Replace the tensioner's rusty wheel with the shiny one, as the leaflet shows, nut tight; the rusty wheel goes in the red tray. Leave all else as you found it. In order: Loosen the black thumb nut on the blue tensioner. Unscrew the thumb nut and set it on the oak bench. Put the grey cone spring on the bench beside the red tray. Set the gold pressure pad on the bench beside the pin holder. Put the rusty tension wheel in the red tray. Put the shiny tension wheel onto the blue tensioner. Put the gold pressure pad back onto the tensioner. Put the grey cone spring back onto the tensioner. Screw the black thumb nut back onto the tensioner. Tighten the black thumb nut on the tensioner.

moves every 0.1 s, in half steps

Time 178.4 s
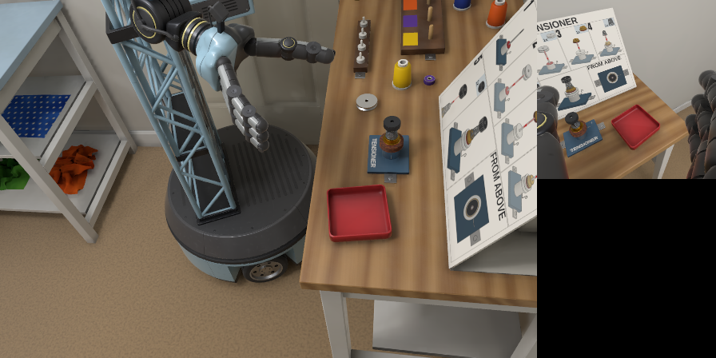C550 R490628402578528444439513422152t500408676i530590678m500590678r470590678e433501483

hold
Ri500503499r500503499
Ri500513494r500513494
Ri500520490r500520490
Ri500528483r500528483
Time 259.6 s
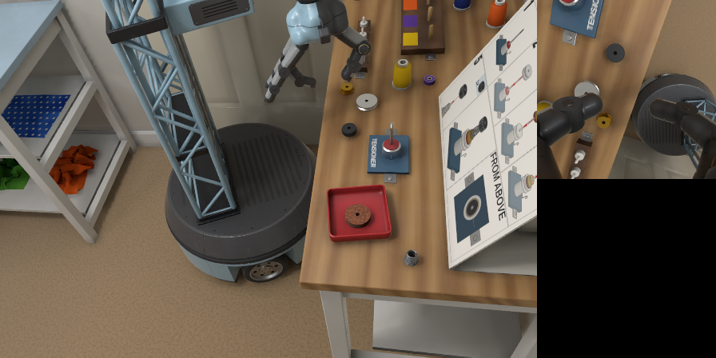C550 R508664450507598484400506492049t500462662i530624657m500534661r470620661e454497497

R581572547525522507500t500500498m500501500
R577572523520518507500t500501499i500500501m500499500r500504496e587556426
R564562506516514505500t500498501i500499500m500501501r500505496e583552447
R543546498510508503500t500501497e565538470
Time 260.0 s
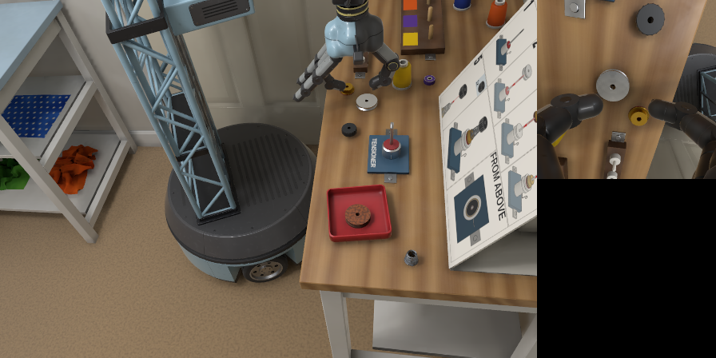C550 R522678457501600497400501506049t500462662i530624657m500534660r470620661e471507484

R528528497506506501500i500501499e545524487
R512512499i500505496
Ri500505496
R500500500
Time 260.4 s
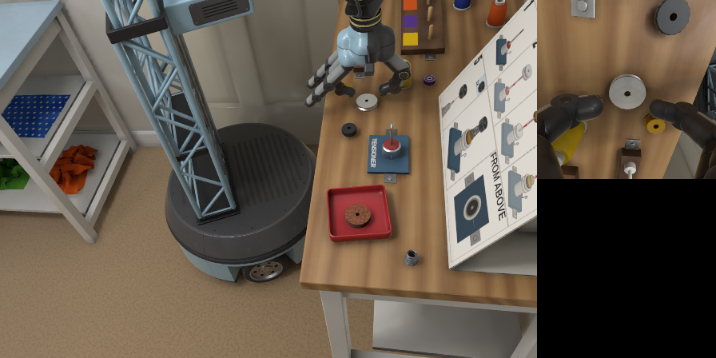C550 R526682457500600500400500509048t500463659i530625657m500535661r470623659e477511482

R500500500r500502498
hold
R500504500
R500508500r500503497e510504503
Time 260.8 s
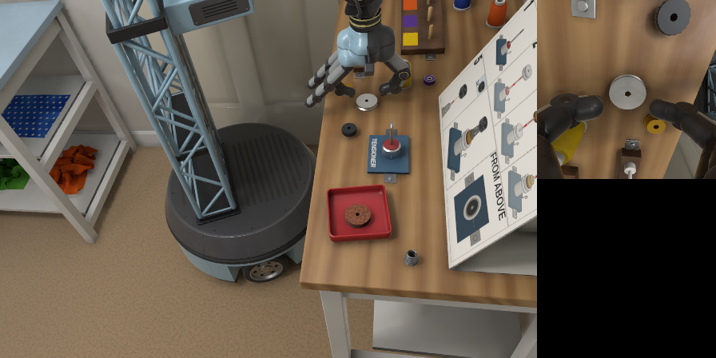C550 R526682457500600500400500509049t500463658i530624658m500535661r470622659e477511482

R500510500e515506504
R499510498e515504504
R499510498e515504504
R499512498e515506504
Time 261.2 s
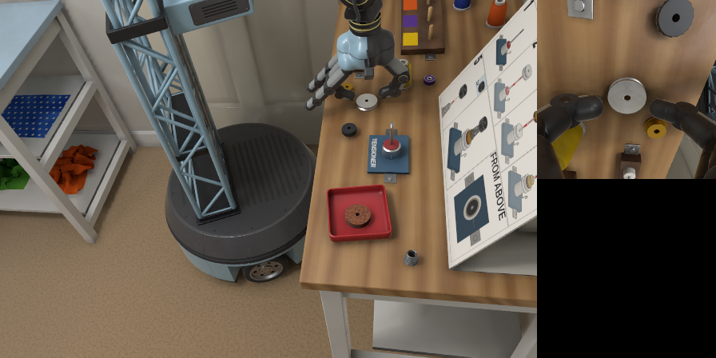C550 R526684456500600500400500509049t500463658i530624658m500535661r470622659e480512483

R500512500e515506504
R500510500e515506504
R500510500e515506504
R499510498e515506504
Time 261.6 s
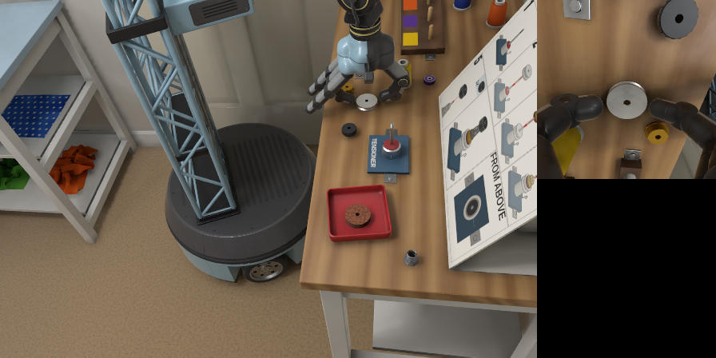C550 R526687456500600500400500509049t500463658i530624658m500535661r470622659e483513483

R500510500e515506504
R500510500e514506502
R500508500e511506502
R500506500
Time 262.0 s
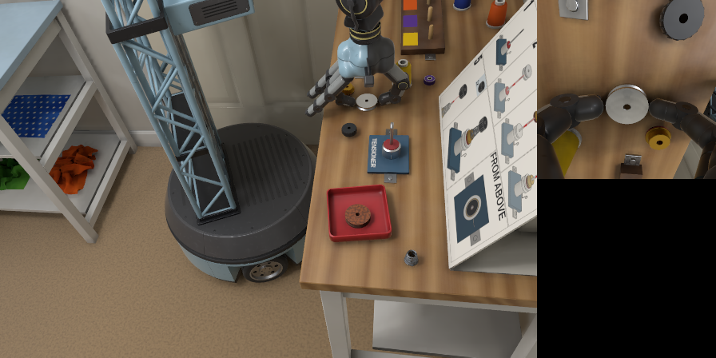C550 R526689456500600500400500509049t500463658i530624658m500535661r470622659e486514484

R500500500
hold
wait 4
R499500498t500502499i500501499m500498499r500502498
R500500497t500505499m500495499
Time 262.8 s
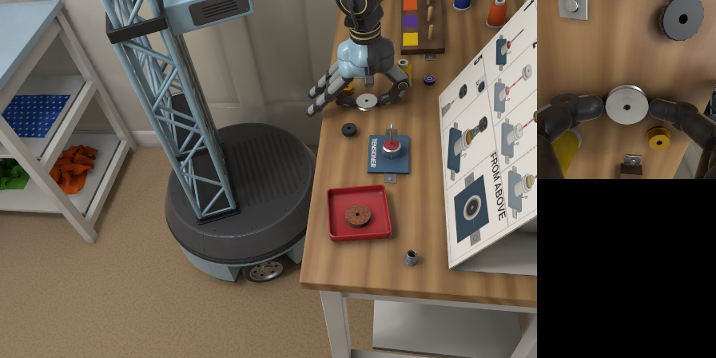C550 R526688456500600500400500509047t500464658i530623658m500534660r470622659e486514484

hold
Rt500503500m500495500
Rt500502500m500499500
Rt500504499i500500499m500495498r500501499
Rt500507498i500496503m500491497r500497502
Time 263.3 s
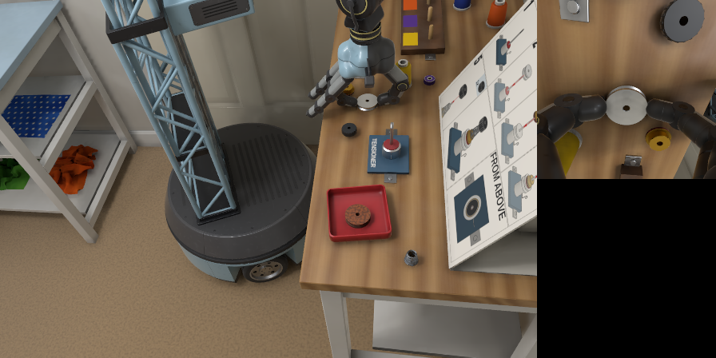C550 R526688456500600500400500509041t500467658i530621661m500531660r470620661e486514484

Rt500507498i500493506m500490496r500493505
Rt500507497i500493505m500490496r500493506
R500496500i500495504r500496503
R500484500500498500500t500507498i500495503r500498501
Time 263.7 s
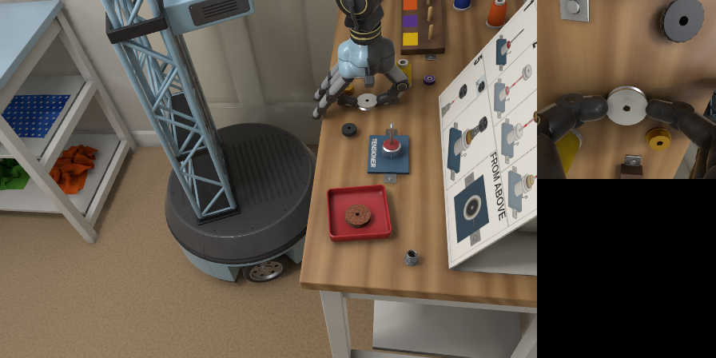C550 R526688456500600500400500509039t500468658i530611668m500531660r470611668e486514484

R499470496500496500500i500494504r500498501
R502456476500492500500r500496502
R509448451500490500500i500495503r500494503
R516440427500486500500r500494504e457488485
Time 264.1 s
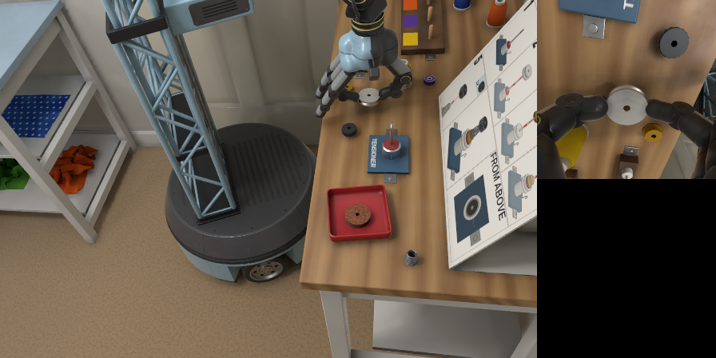C550 R527679449500600500400500503039t500468658i530605672m500531660r470605672e481510486

R517434415500482500500r500493504e456492477
R519432407500480500500i500497501
R517436408500482500500i500497501r500498501
R517446418500484500500i500496502r500499500
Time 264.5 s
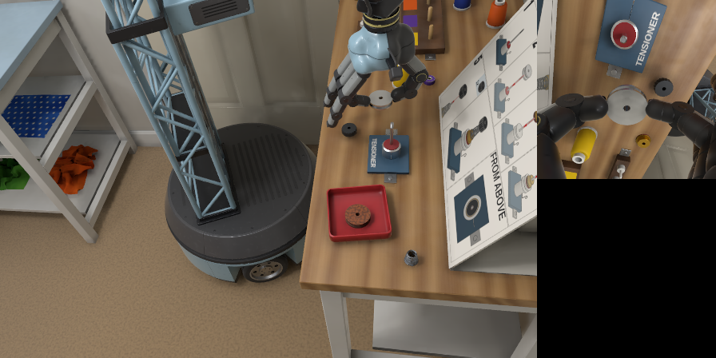C550 R531666431500600500401500490039t500468658i530601673m500531660r470600675e473509481

R512456429500484500500i500495502r500499500
R509476449500488500500
R508492467500490500500i500496502r500497501e493510478
R504502485
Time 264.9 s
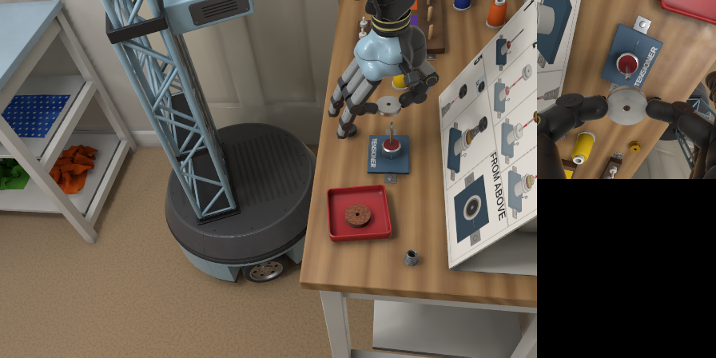C550 R533662422500600500402500481039t500468658i530596676m500531660r470597675e471511477

Ri500498501m500490497r500497501
hold
hold
hold
R500500497
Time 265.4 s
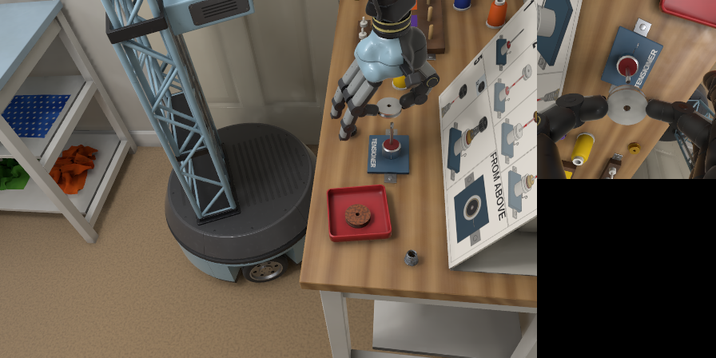C550 R533662422500600500402500481039t500468658i530594677m500531660r470595676e471511477

R501502494
R501504492
R500504490
R502504489
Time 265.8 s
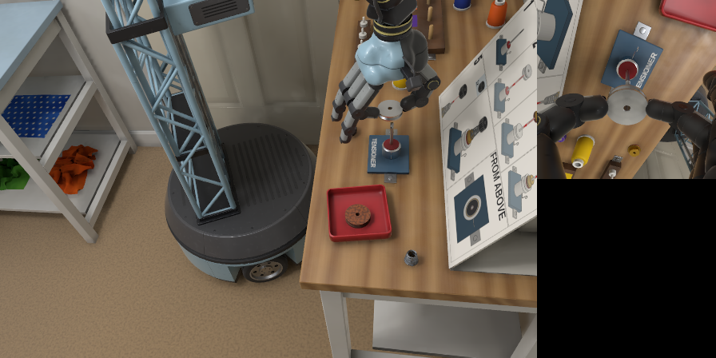C550 R533662420500600500402500481039t500468658i530594677m500531660r470595676e472512476

R502504489
R502504489
R502504489
R500504490
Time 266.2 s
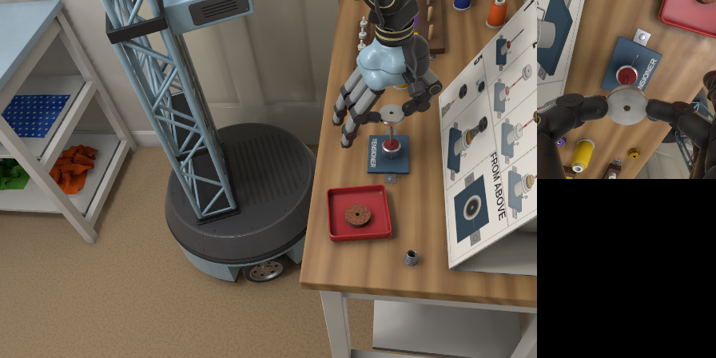C550 R533663418500600500402500481039t500468658i530594677m500531660r470595676e472513474

R500508493
R499510496
R502510499
R500510500
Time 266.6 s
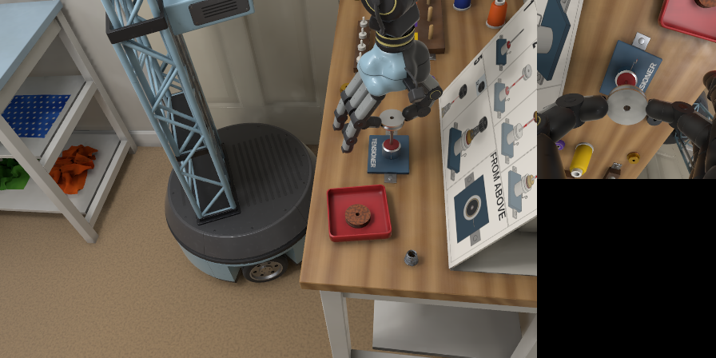C550 R533665417500600500402500481039t500468658i530594677m500531660r470595676e473514473

R500510500
R500512500
R501512502
R500512503
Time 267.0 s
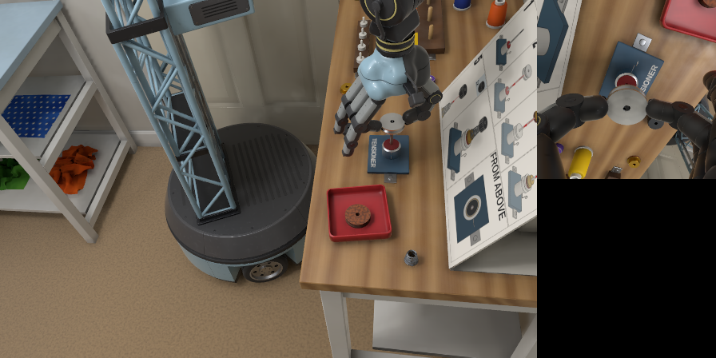C550 R534668417500600500402500481039t500468658i530594677m500531660r470595676e474516472

R498510501
R500510500
R500512500
R500500500
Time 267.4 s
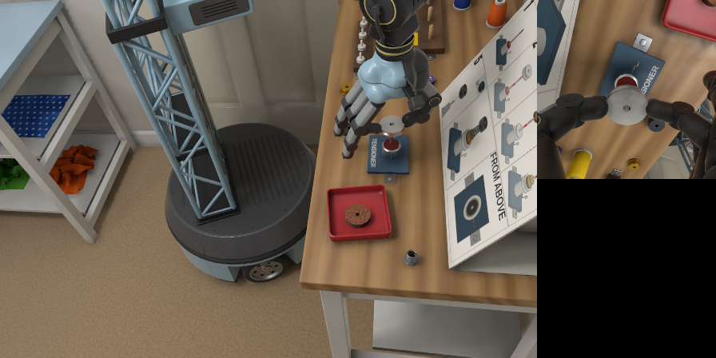C550 R533670417500600500402500481039t500468658i530594677m500531660r470595676e475516471

R500492500
hold
hold
hold
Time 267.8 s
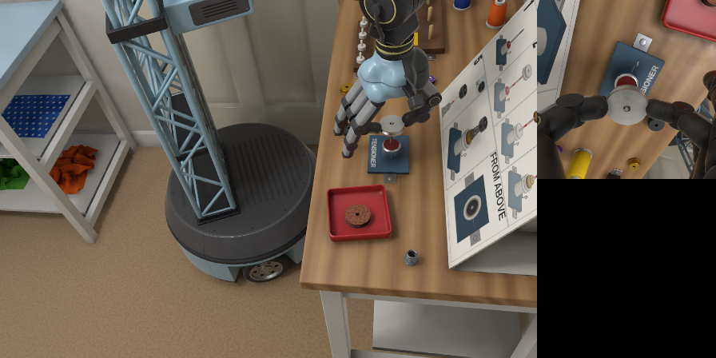C550 R533669417500600500402500481039t500468658i530594677m500531660r470595676e475516471

hold
R500510500
R500520500
R500528500
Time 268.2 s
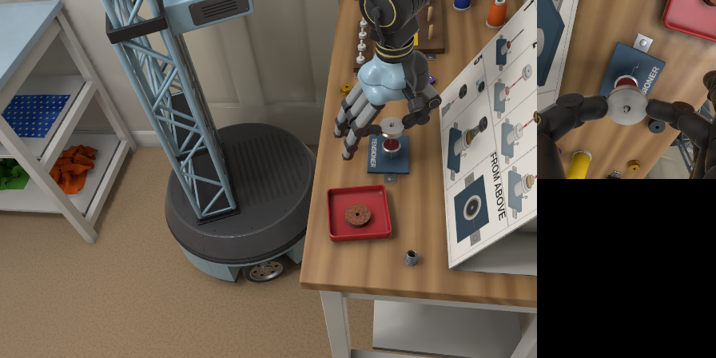C550 R533671417500600500402500481039t500468658i530594677m500531660r470595676e475517470

R500528500
R498530501
R500530500
R500528500
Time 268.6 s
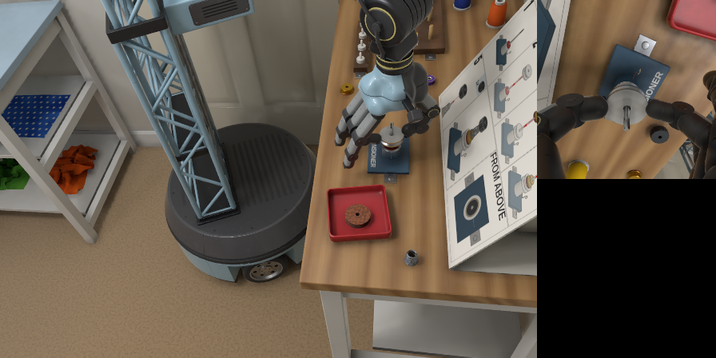C550 R533677417500600500402500481039t500468658i530594677m500531660r470595676e478520468

R500524500
R500514500
R500504500
hold
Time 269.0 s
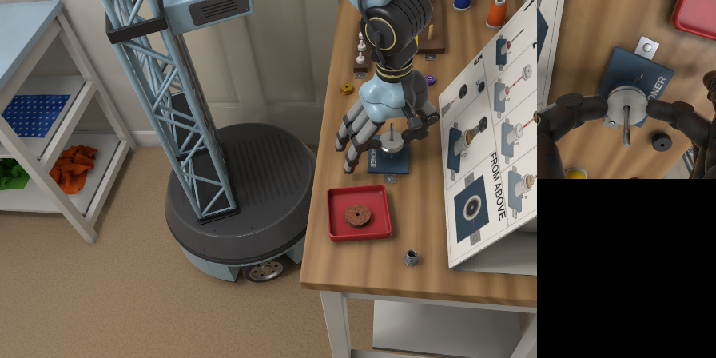C550 R533680417500600500402500481039t500468658i530594677m500531660r470595676e479522467

hold
Rt500503499m500495499
R500498500t500499500m500499500
Rm500501500
Rt500499500
